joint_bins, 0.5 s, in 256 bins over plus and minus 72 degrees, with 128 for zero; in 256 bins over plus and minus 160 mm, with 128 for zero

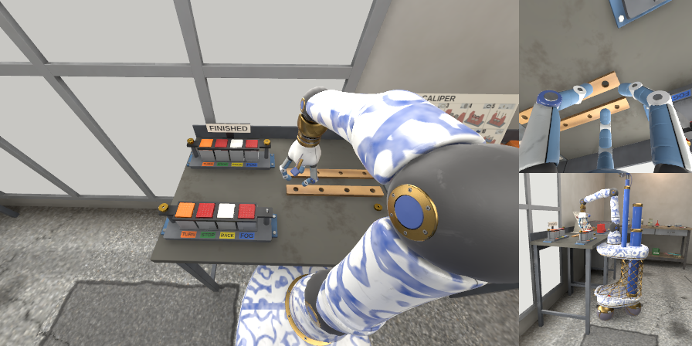R joints -27 -2 -23 115 0 67 -30, 393 25 973, -1 1 -100, 83 56 0, 44, tips 0 -30 147, 26 15 147, -26 15 146. Torso joints 420. Base. Head 0 50. Camera 17 151 1440, 64 0 -77, 0 -100 0

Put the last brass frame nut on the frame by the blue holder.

142 130 113 131 128 123 62 78 128 128 128 128 128 128 128 128 128 128 128 128 128 128 128
